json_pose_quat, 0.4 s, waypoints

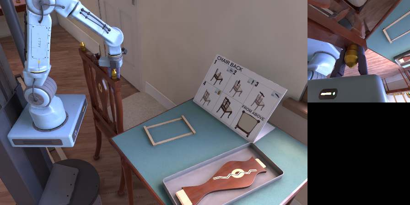R 382 139 982, 0 0 -100, 99 -13 0, 28. Base. Camera 572 -908 1645, -1 78 -62, 100 1 0
{"arm": {"position": [0.382, 0.139, 0.982], "rotation": [0.000, 0.752, 0.660, -0.003], "gripper": 0.028}, "base": [0.000, 0.000, 0.000]}

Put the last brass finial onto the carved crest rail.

{"arm": {"position": [0.377, 0.130, 0.980], "rotation": [0.000, 0.954, 0.301, -0.004], "gripper": 0.000}}
